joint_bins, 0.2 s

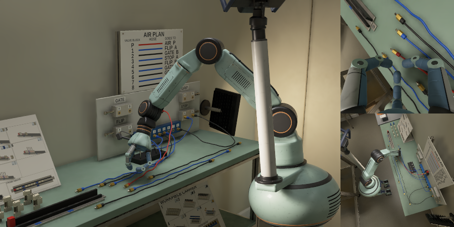R joints -25 35 100 47 40 66, 422 351 58, -10 52 -85, 16 -83 -53, 24, tips 0 -20 133, 17 10 132, -17 10 132. Torso joints 275. Base. Camera -790 1548 659, 63 -74 -21, -76 -65 1

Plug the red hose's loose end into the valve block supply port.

127 131 125 125 129 129 43 128 128 128 128 128 128 128 128 128 128 128 128 128
